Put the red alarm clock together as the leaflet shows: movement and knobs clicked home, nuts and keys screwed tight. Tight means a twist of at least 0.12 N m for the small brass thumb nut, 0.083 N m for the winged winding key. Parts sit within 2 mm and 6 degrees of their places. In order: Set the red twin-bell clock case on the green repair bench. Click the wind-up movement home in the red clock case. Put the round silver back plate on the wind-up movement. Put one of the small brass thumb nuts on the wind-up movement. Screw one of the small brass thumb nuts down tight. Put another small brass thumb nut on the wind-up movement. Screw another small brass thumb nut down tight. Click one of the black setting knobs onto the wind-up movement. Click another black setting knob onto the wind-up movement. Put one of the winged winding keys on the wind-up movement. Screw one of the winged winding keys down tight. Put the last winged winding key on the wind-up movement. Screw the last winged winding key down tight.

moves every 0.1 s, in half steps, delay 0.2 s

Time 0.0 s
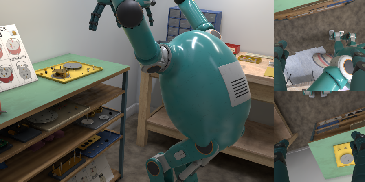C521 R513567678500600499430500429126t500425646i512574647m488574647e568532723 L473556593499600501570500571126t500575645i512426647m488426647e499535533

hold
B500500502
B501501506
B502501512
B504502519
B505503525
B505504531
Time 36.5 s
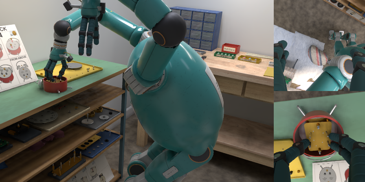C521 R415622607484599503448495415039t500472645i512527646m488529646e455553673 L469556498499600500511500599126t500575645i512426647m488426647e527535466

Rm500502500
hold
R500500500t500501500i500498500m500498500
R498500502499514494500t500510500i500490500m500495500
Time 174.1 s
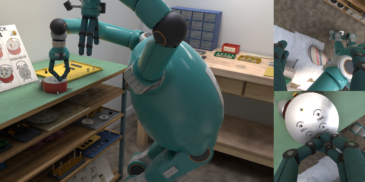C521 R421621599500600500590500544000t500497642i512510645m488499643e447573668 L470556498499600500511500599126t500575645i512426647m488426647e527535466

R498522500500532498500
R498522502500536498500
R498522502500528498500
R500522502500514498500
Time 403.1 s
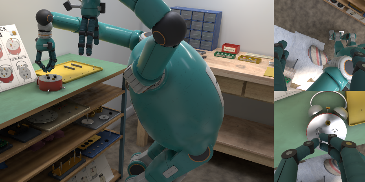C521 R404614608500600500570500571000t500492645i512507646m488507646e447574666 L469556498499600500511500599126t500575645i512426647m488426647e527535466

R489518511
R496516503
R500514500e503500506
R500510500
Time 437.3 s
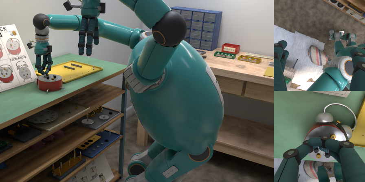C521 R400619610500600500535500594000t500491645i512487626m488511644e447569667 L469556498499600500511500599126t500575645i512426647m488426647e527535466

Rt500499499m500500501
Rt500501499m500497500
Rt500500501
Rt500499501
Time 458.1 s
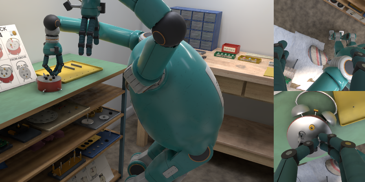C521 R411620613500600500591500541000t500492645i512506646m488507646e450575675 L469556498499600500511500599126t500575645i512426647m488426647e527535466

R500500500500612500500
R500500500500612502500e502494502
R500500498500612502500
R500500498500614500500e502490500
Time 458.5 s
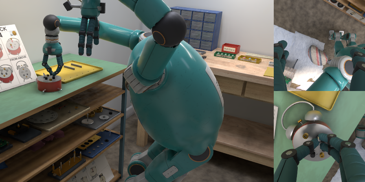C521 R410620613500600501592501460000t500492645i512506646m488507646e450574675 L469556498499600500511500599126t500575645i512426647m488426647e527535466

R500500500498612500500
R500500500498612500500
R500500500500612500500e502490502
R500500500500612500500
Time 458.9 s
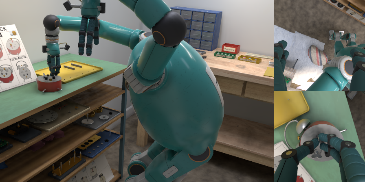C521 R410620613500600500541500409000t500492645i512506646m488507646e450573675 L469556498499600500511500599126t500575645i512426647m488426647e527535466

R500500500500612502500t500508496i500495499m500494498
R500500500500612500500
R500498500500612500500e502488498
R498500498500612500500
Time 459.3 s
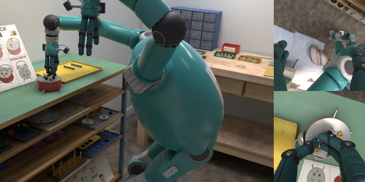C521 R410620613500600501451501413000t500492645i512506647m488507647e450571675 L469556498499600500511500599126t500575645i512426647m488426647e527535466

R498500500500614502500
R500500500500614502500
R500500502500612502500e504488503
R500500502498612500500
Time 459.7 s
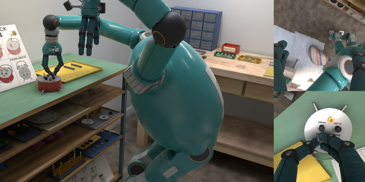C521 R410620613500600501402500478000t500492645i512505647m488508647e451569675 L470556498499600500511500599126t500575645i512426647m488426647e527535466

R500500500498614500500
R500500500500612500500e502488498
R500498500500612502500
R500500500500612502500
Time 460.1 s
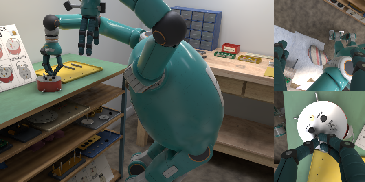C521 R410620613501600500413500549000t500492645i512505647m488508647e451567675 L469556498499600500511500599126t500575645i512426647m488426647e527535466

R500500500500612500500e503484496
R500498500500614500500
R500498500500612502500
R500500500500604502500
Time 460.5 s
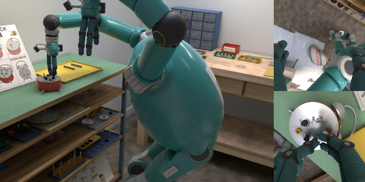C521 R410620613500600501488499599000t500492645i512505647m488508647e452564675 L469556498499600500511500599126t500575645i512426647m488426647e527535466

R500500500498566500500
hold
R500500502500504500500
hold
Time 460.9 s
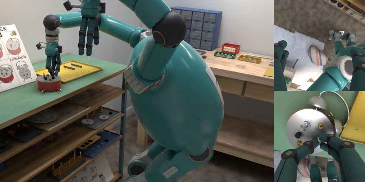C521 R410620613500600500528500596000t500492645i512505647m488508647e452563675 L469556498499600500511500599126t500575645i512426647m488426647e527535466

hold
Rt500506497i500497498m500494498
Rt500502499i500499499m500498499
Rt500499500i500501500m500501500
Rt500498500i500502500m500503500
Rt500497500i500504500m500504500
Rt500496500i500505500m500505500
Rt500495500i500507500
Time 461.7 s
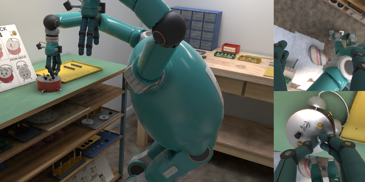C521 R410620614500600500528500596004t500489645i512508647m488510647e452563675 L469556498499600500511500599126t500575645i512426647m488426647e527535466

Rt500497500m500503500
hold
hold
hold
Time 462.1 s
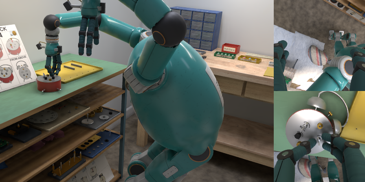C521 R410620614500600500528500596012t500485645i512514647m488514647e452563675 L469556498499600500511500599126t500575645i512426647m488426647e527535466

hold
R500486498t500499500i500501500m500501500
R500474498500492500500
R500474500500456500500e502490498
R500482500500414500500e502494500
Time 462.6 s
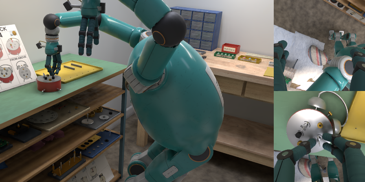C521 R410617613500600500522500598013t500484645i512515647m488515647e452562675 L469556498499600500511500599126t500575645i512426647m488426647e527535466

R500490502500394500500
R502498502500392498500
R500502502500390498500
R500502502500390500500
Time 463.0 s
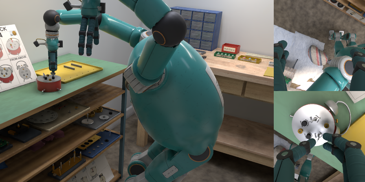C521 R411615614500600500457500590014t500484645i512515647m488515647e452563675 L469556498499600500511500599126t500575645i512426647m488426647e527535466

R500500502500390500500e498506500
R497500504502390500500
R496500503500390500500
R496500501500390500500
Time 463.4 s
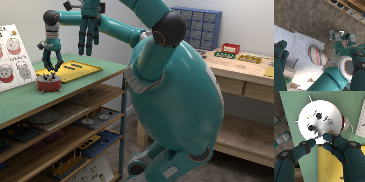C521 R410615614500600500404500530014t500484645i512515647m488515647e452565675 L469556498499600500511500599126t500575645i512426647m488426647e527535466

R496500499500390500500e498504498
R494500499500390500500
R494500499500390500500
R494500497502390500500
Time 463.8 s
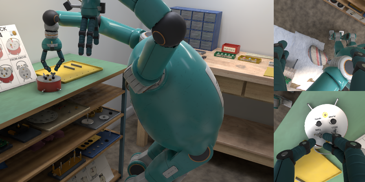C521 R409615614500600500413500451014t500484645i512515647m488515647e451567675 L469556498499600500511500599126t500575645i512426647m488426647e527535466

R495500495502390500500e495504491
R495500493500390500500
R495500491500390500500
R497502492500390498500
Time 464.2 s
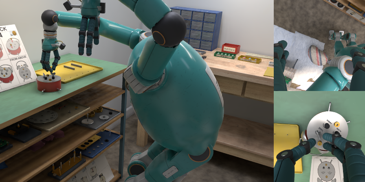C521 R408615613500600500486500401014t500484645i512515647m488515647e450569674 L470556498499600500511500599126t500575645i512426647m488426647e527535466

R499500490500390500500e495504491
R501500490500398500500e497500494
R503500494502436500500
R500500498500476500500
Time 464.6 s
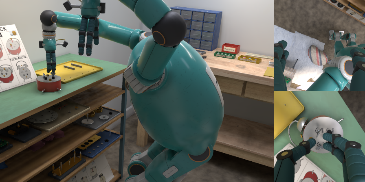C521 R408615611500600500553500415014t500484645i512515647m488515647e449571672 L469556498499600500511500599126t500575645i512426647m488426647e527535466

hold
hold
Ri500491499
Ri500478489
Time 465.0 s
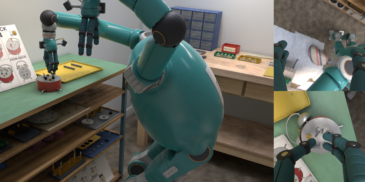C521 R408615611500600500562500421014t500484645i512515647m488515647e449571672 L469556498499600500511500599126t500575645i512426647m488426647e527535466

Ri500478489
Ri500484490
Ri500490491
Ri500493492
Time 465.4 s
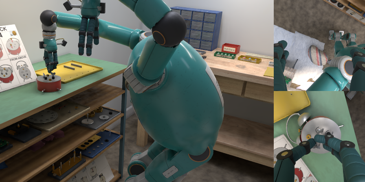C521 R408615611500600500562500421003t500484645i512493636m488515647e449571672 L469556498499600500511500599126t500575645i512426647m488426647e527535466

Ri500494492
Rt500501500i500495492
hold
Ri500497495
hold
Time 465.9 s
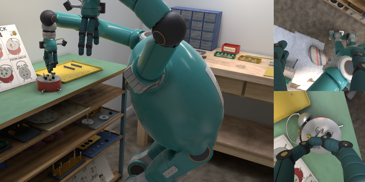C521 R408615611500600500561500421001t500483646i512487627m488515647e449571672 L469556498499600500511500599126t500575645i512426647m488426647e527535466

hold
R515504512502494500500
R525508523502488500500
R520516519500490500500
R507520507
R500516500
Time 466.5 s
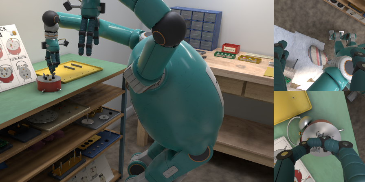C521 R411617614500600500566500425001t500483646i512487626m488515647e451572676 L470556498499600500511500599126t500575645i512426647m488426647e527535466

R498510500
hold
R500502500
hold
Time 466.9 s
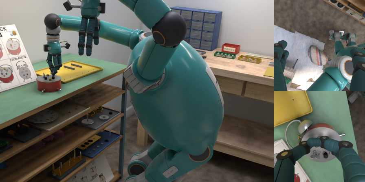C521 R411619614500600500566500425001t500483646i512487626m488515647e450573676 L469556498499600500511500599126t500575645i512426647m488426647e527535466

hold
Rt500515494m500488495
Rt500516493
Rt500516493m500488495
Rt500514493m500489494
